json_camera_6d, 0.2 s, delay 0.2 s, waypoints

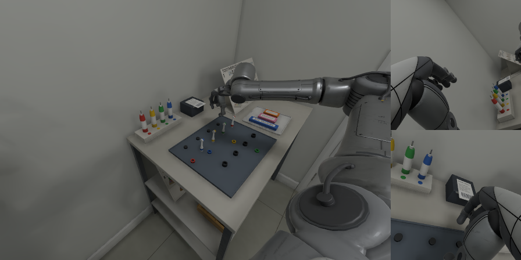R 99 -91 763, -8 79 60, -42 -58 70, 33, tips 13 15 127, 17 82 124, 6 47 80, -11 43 71. L -460 9 286, 21 22 95, -29 95 -16, 104, tips 9 10 133, 25 -112 135, 6 -113 135, -11 -113 131. Base. Head -32 37. Camera 550, 0 -80 -61
{"right": {"position": [0.099, -0.091, 0.763], "rotation": [-0.906, 0.194, -0.376, -0.415, -0.576, 0.704], "gripper": 0.033, "thumb": [0.013, 0.015, 0.127], "index": [0.017, 0.082, 0.124], "middle": [0.006, 0.047, 0.080], "ring": [-0.011, 0.043, 0.071]}, "left": {"position": [-0.460, 0.009, 0.286], "rotation": [0.935, 0.241, -0.261, -0.287, 0.945, -0.156], "gripper": 0.104, "thumb": [0.009, 0.010, 0.133], "index": [0.025, -0.112, 0.135], "middle": [0.006, -0.113, 0.135], "ring": [-0.011, -0.113, 0.131]}, "base": [0.000, 0.000, 0.000], "head": [-0.560, 0.647]}

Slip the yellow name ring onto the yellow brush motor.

{"right": {"position": [0.155, -0.042, 0.761], "rotation": [-0.919, 0.167, -0.357, -0.385, -0.582, 0.716], "gripper": 0.018, "thumb": [0.016, 0.027, 0.122], "index": [0.018, 0.075, 0.123], "middle": [0.006, 0.047, 0.080], "ring": [-0.011, 0.043, 0.071]}, "left": {"position": [-0.460, 0.009, 0.286], "rotation": [0.935, 0.241, -0.260, -0.287, 0.945, -0.156], "gripper": 0.104, "thumb": [0.009, 0.010, 0.133], "index": [0.025, -0.112, 0.135], "middle": [0.006, -0.113, 0.135], "ring": [-0.011, -0.113, 0.131]}, "base": [0.000, 0.000, 0.001], "head": [-0.547, 0.645]}
